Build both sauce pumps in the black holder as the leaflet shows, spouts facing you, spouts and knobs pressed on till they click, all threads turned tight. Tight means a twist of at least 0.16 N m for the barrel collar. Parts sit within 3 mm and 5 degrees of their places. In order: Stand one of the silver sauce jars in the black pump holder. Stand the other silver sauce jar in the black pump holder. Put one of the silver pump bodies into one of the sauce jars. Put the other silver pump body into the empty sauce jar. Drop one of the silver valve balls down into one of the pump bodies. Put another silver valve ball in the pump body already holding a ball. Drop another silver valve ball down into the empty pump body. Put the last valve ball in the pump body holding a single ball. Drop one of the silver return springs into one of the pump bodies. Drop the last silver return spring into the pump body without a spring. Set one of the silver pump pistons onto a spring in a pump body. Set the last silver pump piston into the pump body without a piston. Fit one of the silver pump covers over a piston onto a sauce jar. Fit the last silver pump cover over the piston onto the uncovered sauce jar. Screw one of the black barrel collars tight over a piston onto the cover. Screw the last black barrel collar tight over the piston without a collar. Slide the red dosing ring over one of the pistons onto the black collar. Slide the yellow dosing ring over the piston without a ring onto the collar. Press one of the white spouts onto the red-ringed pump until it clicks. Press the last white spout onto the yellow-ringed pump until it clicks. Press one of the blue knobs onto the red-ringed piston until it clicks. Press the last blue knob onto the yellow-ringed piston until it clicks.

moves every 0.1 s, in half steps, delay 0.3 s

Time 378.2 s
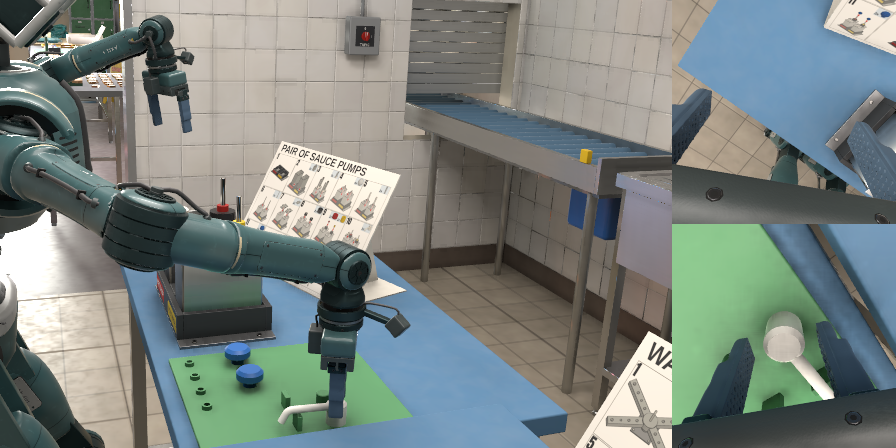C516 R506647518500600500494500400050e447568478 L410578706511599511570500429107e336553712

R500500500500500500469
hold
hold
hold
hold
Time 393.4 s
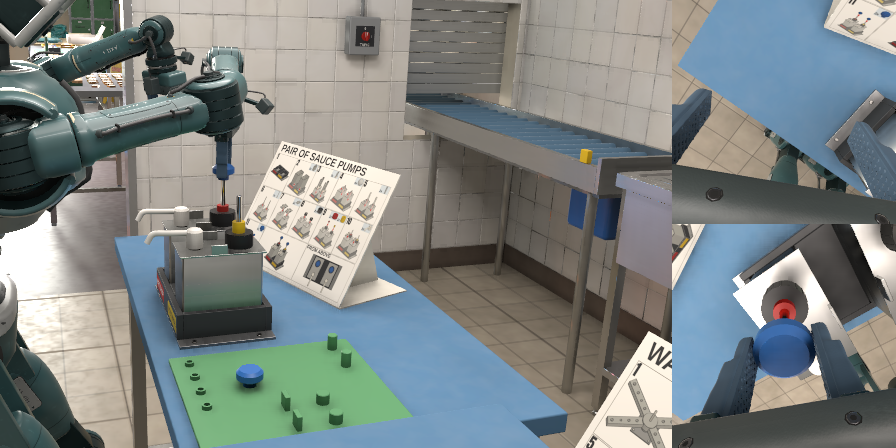C516 R447590643500600500499500400043e454544568 L410579706511599511570500429107e336553712

R500516500
R500516500
R500514500
R500520500
R500524500
R502524500
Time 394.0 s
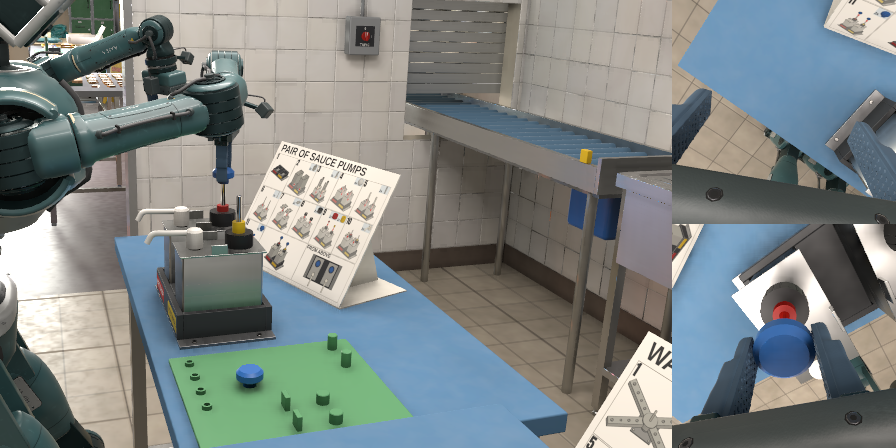C516 R447592643500600500499500400043e454545568 L410578706511599511570500429107e336553712

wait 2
R500518500
R500512500
R502508500
R500504500
R500502500
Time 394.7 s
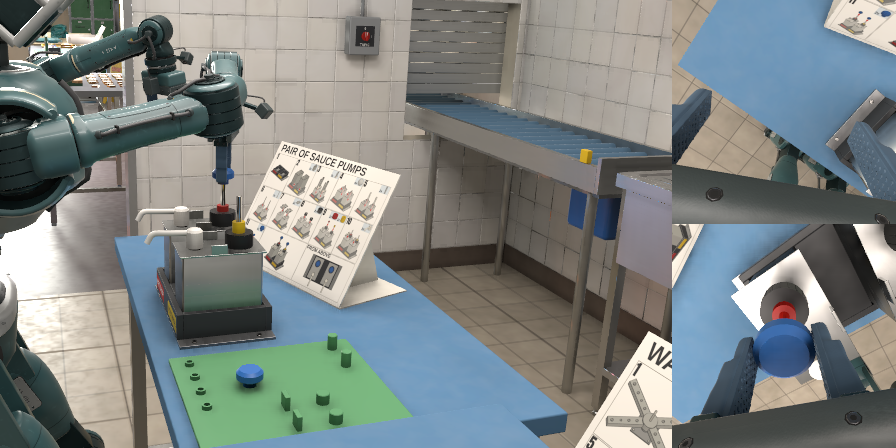C516 R447592643500600500499500400043e454545568 L410579705511599511570500429107e336553712

R500502500500500500517
hold
hold
hold
R500496500
R500480500
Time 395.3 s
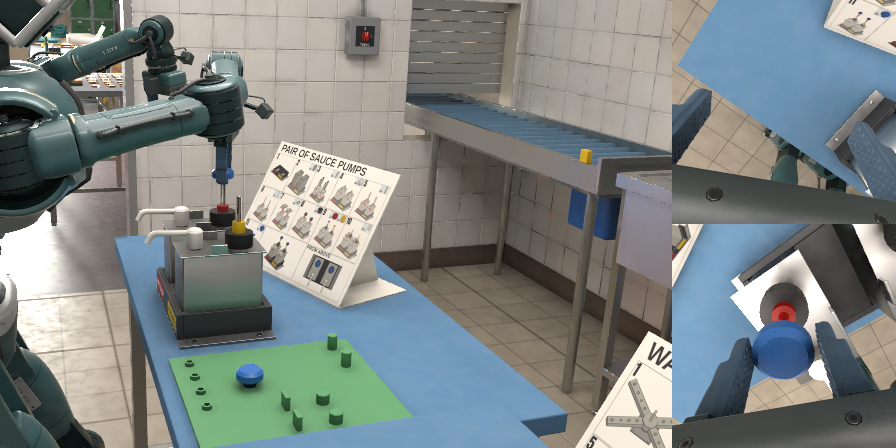C516 R447592643500600500499500400053e454545568 L410578706511599511570500429107e336554712

R500462500
R499454492
R498456478
R495476450
R495498422500500500504
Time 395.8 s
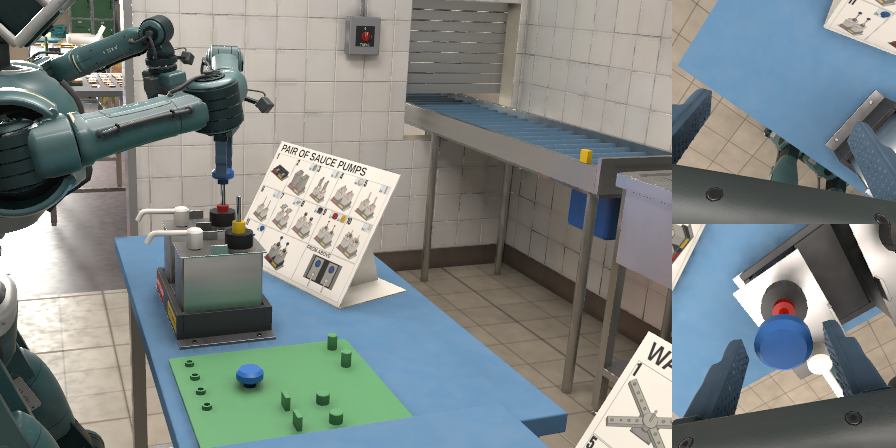C516 R447588643500600500499500400060e454543568 L410578706511599511570500429107e336553712

R497516404
R499526398
R503534395
R507538397
R509542399e513520402
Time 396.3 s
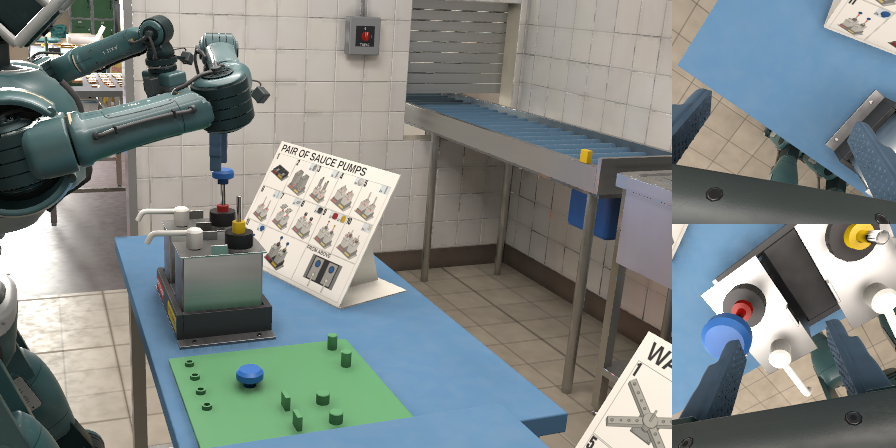C516 R447583627500600501499501400064e460541553 L410578706511599511570500429107e336553712

R513546400
R517546402
R521548402
R525550403
R528552407
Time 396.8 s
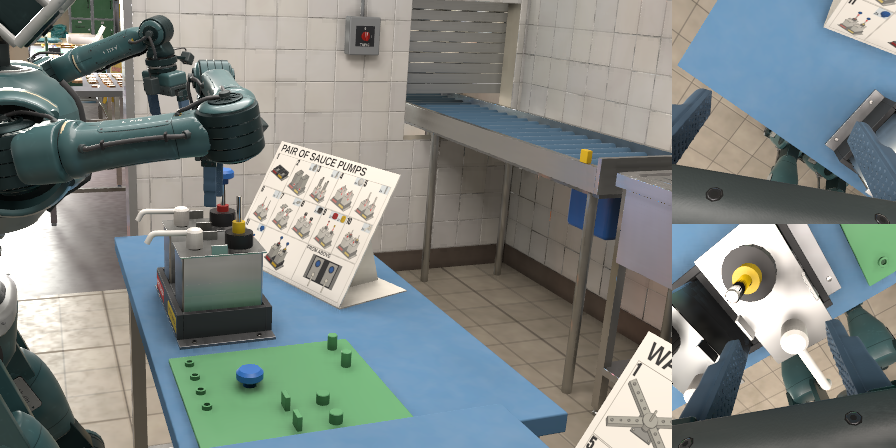C516 R449594599500600501499501400064e465547525 L410579706511599511570500429107e336554712

R530552411
R534556413
R536558414
R539560418e455516428
R539566422
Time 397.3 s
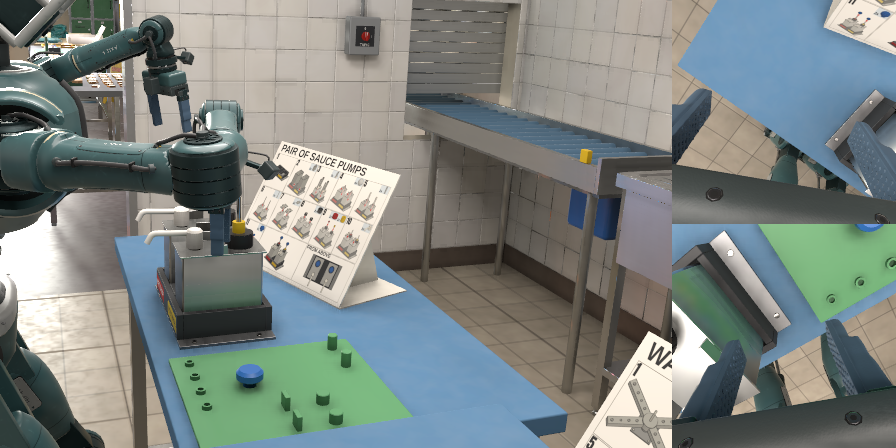C516 R456607573500600501499501400064e460556497 L410578706511599511570500429107e336554712

R540568428
R536572436
R532574449
R521564466498500498500
R511546483
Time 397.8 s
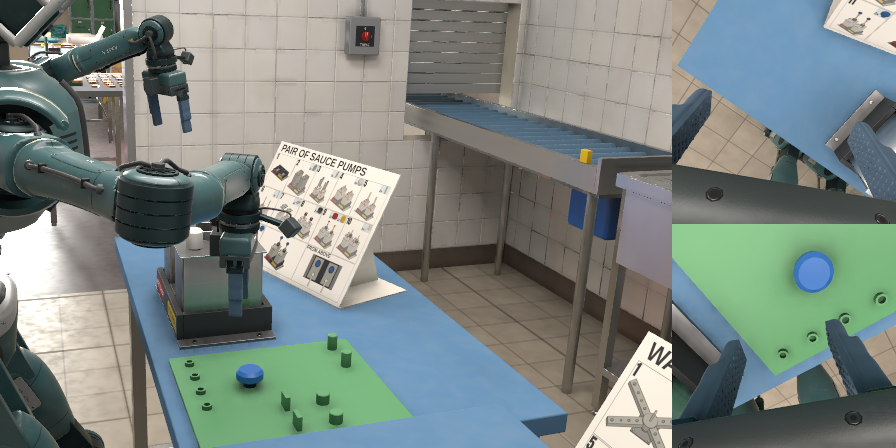C516 R466625551499600501499500400064e448562478 L410578706511599511570500429107e336553712

R505524493
hold
hold
hold
hold
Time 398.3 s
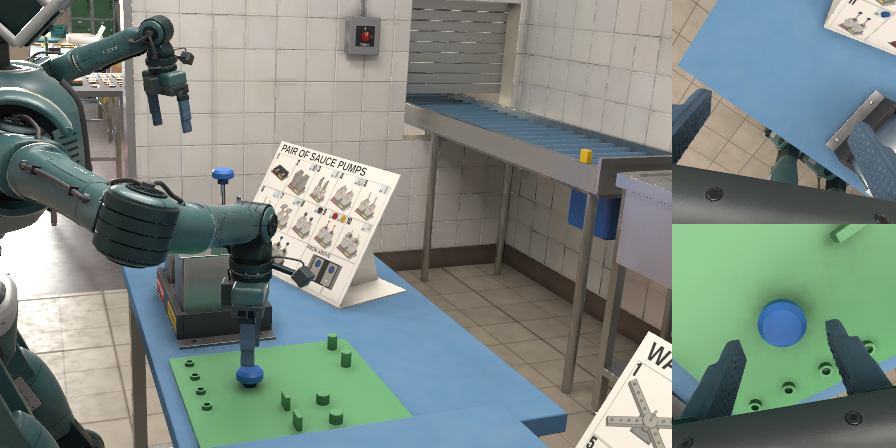C516 R471639543500600500499500400064e445566475 L410579706511599511570500429107e336553712

R498514502
R498528504
R498534502
R500536500
R498534500
R500530500
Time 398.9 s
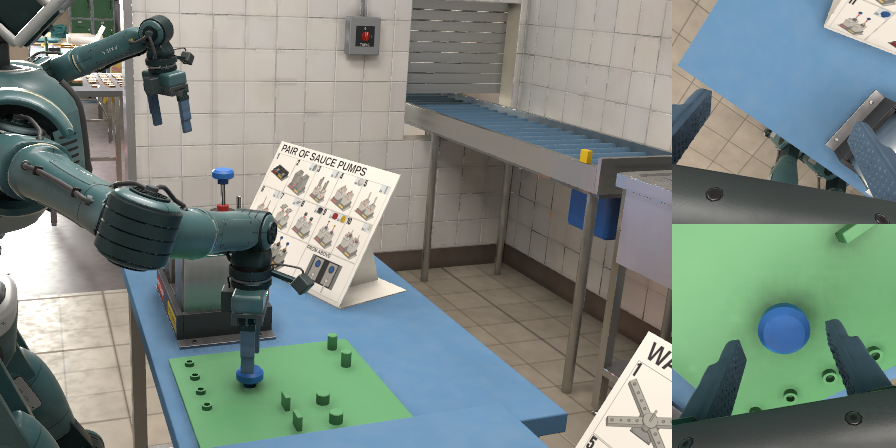C516 R471643544500600500499500400064e445568476 L410578706511599511570500429107e336553712

R500516500
hold
R500500500
R500500500500500500468
hold
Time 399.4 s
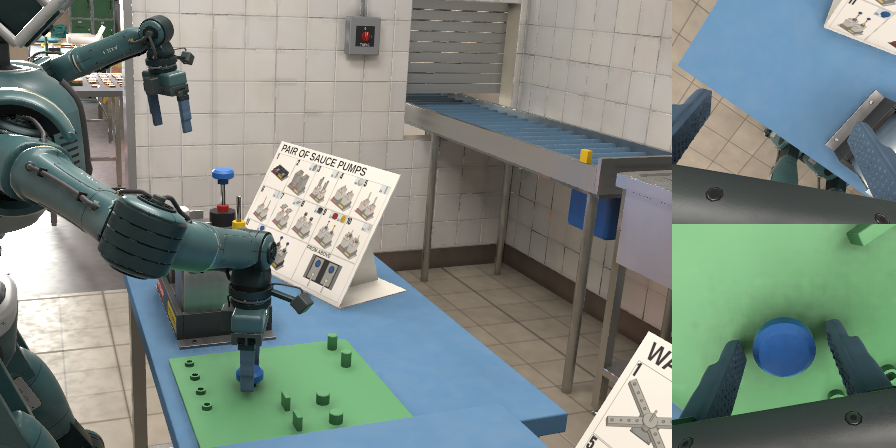C516 R471650544500600500499500400064e446570477 L410578706511599511570500429107e336553712

hold
hold
hold
hold
hold
hold
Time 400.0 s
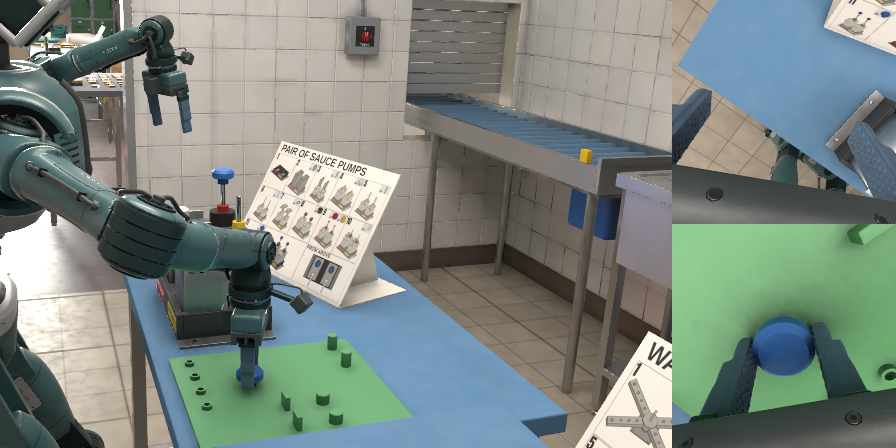C516 R471650544500600500499500400043e446570477 L410578706511599511570500429107e336553712

R500482500
R500462504
R499442514
R498426524e511474507
R496416541e520472516
R493414555e529472530
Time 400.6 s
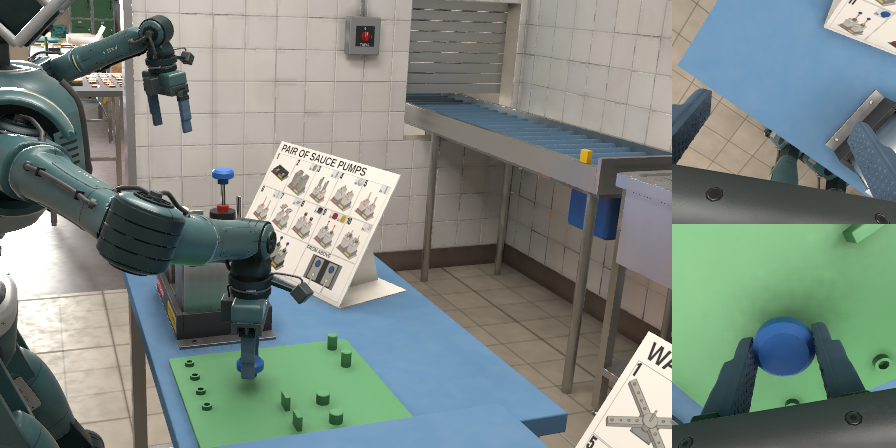C516 R471645544500600500499500400043e446569477 L410578706511599511570500429107e336553712

R492414565
R492416569
R492420571
R493422573
R493426577
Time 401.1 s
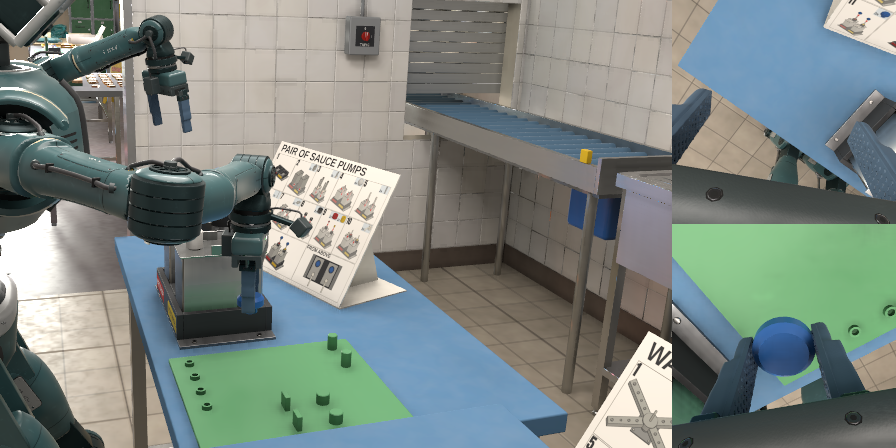C516 R469621558500600500499500400043e452562483 L410578706511599511570500429107e336553712

R493426579
R491428581502500500500
R491432583e519460581
R492436585e514458585
R492440587
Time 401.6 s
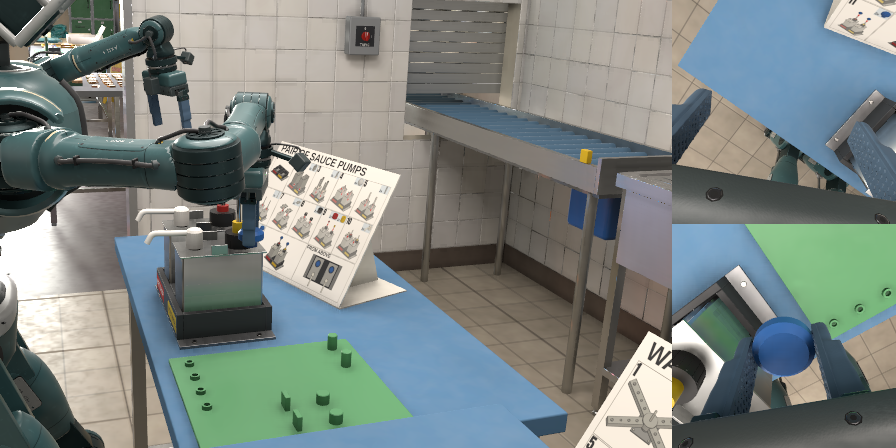C516 R467600579500600499499499400043e462554502 L410579706511599511570500429107e336553712

R491452583
R491466575
R493490555
R497510532
R501514514
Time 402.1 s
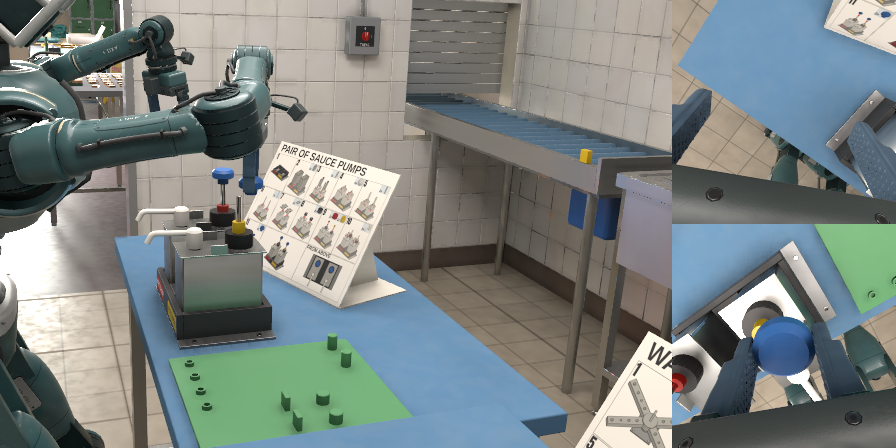C516 R465585602500600500499500400043e465544526 L410579706511599511570500429107e336553712

hold
R500500500
hold
R498500498
R484502497
R472506499
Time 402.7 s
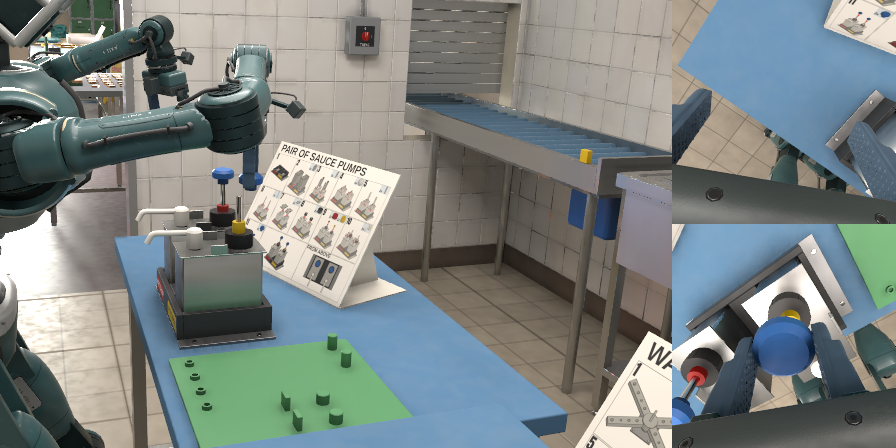C516 R464586608500600500499500400043e465544534 L410578706511599511570500429107e336553712

R476512498
R484516497500500502500
R494516499
R498512500
R500506500
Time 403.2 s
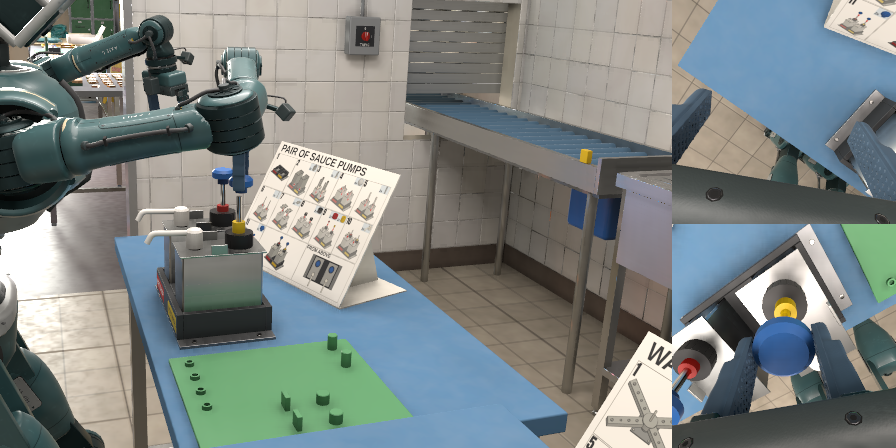C516 R459587608500600500499500400043e465544533 L410579706511599511570500429107e336553712

R500502500
hold
hold
R500508500
R500516500
R500516500
